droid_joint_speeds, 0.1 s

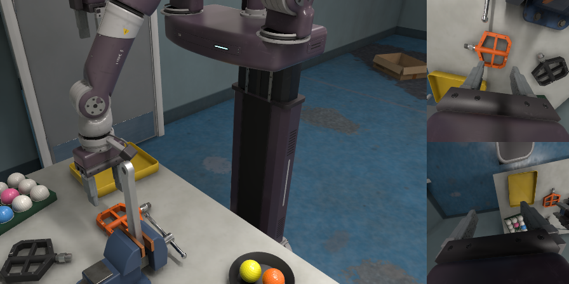R joints 9 5 18 126 0 31 -9, 338 -233 345, 0 0 -100, 0 100 0, 94. L joints -12 67 15 68 0 31 -76, 523 89 99, -1 0 -100, 100 3 -1, 58. Torso joints 847. Base. Camera 815 719 614, -61 -62 -51, -72 70 1

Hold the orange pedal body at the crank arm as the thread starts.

[0.00, 0.00, 0.00, 0.00, 0.00, 0.00, 0.00, 0.00, -0.01, 0.04, -0.01, -0.03, 0.00, 0.00, 0.01, 0.39, 0.000, 0.000, 0.000, 0.00]
